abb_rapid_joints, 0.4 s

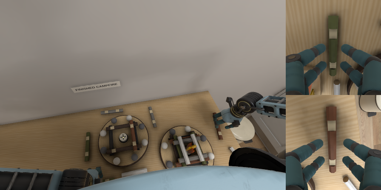R joints 75 92 -122 105 -105 45 -55, 289 -469 804, 0 0 -100, -27 -96 0, 34, tips 18 -25 131, 19 25 131, -19 25 131, -19 -25 131. L joints 55 56 -127 139 -157 70 101, 151 178 804, 0 0 -100, 100 -4 0, 26, tips 18 21 131, 19 -21 131, -19 -21 131, -19 21 131. Torso joints 776. Base. Camera 121 -15 1463, 54 -11 -84, -19 -98 0
T_ROB_R: MoveAbsJ [75.0,91.8,-122.0,104.8,-104.8,44.7,-55.2], vmax, fine, tool0;
T_ROB_R: g_MoveTo 34.0;
T_ROB_R: Set_thumb [18.4,-25.1,131.0];
T_ROB_R: Set_index [18.6,25.1,131.3];
T_ROB_R: Set_middle [-18.6,25.2,131.3];
T_ROB_R: Set_ring [-18.6,-24.8,131.3];
T_ROB_L: MoveAbsJ [55.4,56.3,-127.3,138.7,-156.8,70.1,100.7], vmax, fine, tool0;
T_ROB_L: g_MoveTo 25.6;
T_ROB_L: Set_thumb [18.2,20.8,131.2];
T_ROB_L: Set_index [18.6,-20.9,131.2];
T_ROB_L: Set_middle [-18.6,-20.5,131.1];
T_ROB_L: Set_ring [-18.6,20.9,131.0];
Set_torso [775.8];
Set_base [0.0,0.0,0.0];

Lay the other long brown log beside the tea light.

T_ROB_R: MoveAbsJ [72.0,86.6,-123.8,100.5,-104.6,39.6,-53.2], vmax, fine, tool0;
T_ROB_R: g_MoveTo 16.1;
T_ROB_R: Set_thumb [18.4,-16.1,131.0];
T_ROB_R: Set_index [18.6,14.8,131.3];
T_ROB_R: Set_middle [-18.6,16.6,131.2];
T_ROB_R: Set_ring [-18.6,-14.6,131.3];
T_ROB_L: MoveAbsJ [55.4,56.3,-127.3,138.8,-156.9,70.2,100.8], vmax, fine, tool0;
T_ROB_L: g_MoveTo 25.3;
T_ROB_L: Set_thumb [18.2,20.6,131.2];
T_ROB_L: Set_index [18.6,-21.5,130.8];
T_ROB_L: Set_middle [-18.6,-20.7,130.6];
T_ROB_L: Set_ring [-18.6,21.4,131.0];
Set_base [-0.2,-0.1,0.0];
